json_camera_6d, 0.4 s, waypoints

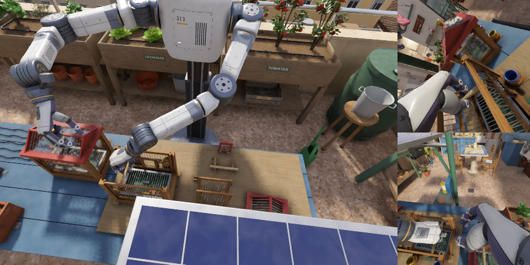R -415 17 658, 53 54 65, -29 84 -45, 29, tips 15 25 125, 24 69 126, 6 69 125, -10 40 66, -21 39 59. L -295 150 793, -5 79 61, 99 9 -4, 7, tips 15 -35 124, 24 -56 126, 7 -57 125, -10 -43 56, -22 -42 51. Base. Camera 923, 3 -59 -81
{"right": {"position": [-0.415, 0.017, 0.658], "rotation": [0.794, -0.049, -0.606, -0.292, 0.843, -0.451], "gripper": 0.029, "thumb": [0.015, 0.025, 0.125], "index": [0.024, 0.069, 0.126], "middle": [0.006, 0.069, 0.125], "ring": [-0.010, 0.040, 0.066], "little": [-0.021, 0.039, 0.059]}, "left": {"position": [-0.295, 0.150, 0.793], "rotation": [0.086, -0.605, 0.792, 0.995, 0.093, -0.037], "gripper": 0.007, "thumb": [0.015, -0.035, 0.124], "index": [0.024, -0.056, 0.126], "middle": [0.007, -0.057, 0.125], "ring": [-0.010, -0.043, 0.056], "little": [-0.022, -0.042, 0.051]}, "base": [0.000, 0.000, 0.000]}

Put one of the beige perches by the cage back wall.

{"right": {"position": [-0.415, 0.017, 0.658], "rotation": [0.794, -0.049, -0.606, -0.292, 0.843, -0.451], "gripper": 0.029, "thumb": [0.015, 0.025, 0.125], "index": [0.024, 0.068, 0.125], "middle": [0.006, 0.069, 0.125], "ring": [-0.010, 0.040, 0.066], "little": [-0.021, 0.039, 0.059]}, "left": {"position": [-0.296, 0.159, 0.804], "rotation": [0.091, -0.580, 0.810, 0.994, 0.100, -0.040], "gripper": 0.000, "thumb": [0.016, -0.049, 0.120], "index": [0.022, -0.048, 0.123], "middle": [0.006, -0.051, 0.123], "ring": [-0.010, -0.043, 0.056], "little": [-0.022, -0.042, 0.050]}, "base": [0.000, 0.000, 0.000]}
